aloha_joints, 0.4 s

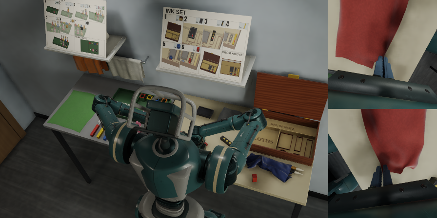R joints 85 12 -117 114 70 -67 21, 301 -7 15, 4 1 -100, 100 -5 4, 6. L joints 81 54 -116 128 61 -67 -10, 315 199 13, 4 0 -100, -100 4 -4, 2. Torso joints 429. Base. Camera -568 -419 1512, 56 36 -75, 39 -91 -15
[1.407, 0.937, -2.027, 2.229, 1.063, -1.172, -0.182, 0.02, 1.475, 0.209, -2.042, 1.993, 1.220, -1.175, 0.370, 0.06, 0.429, 0.000, 0.000, 0.000]

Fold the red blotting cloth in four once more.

[1.408, 0.933, -2.023, 2.214, 1.073, -1.169, -0.194, 0.00, 1.471, 0.212, -2.045, 1.978, 1.220, -1.170, 0.359, 0.05, 0.428, 0.000, 0.000, 0.000]
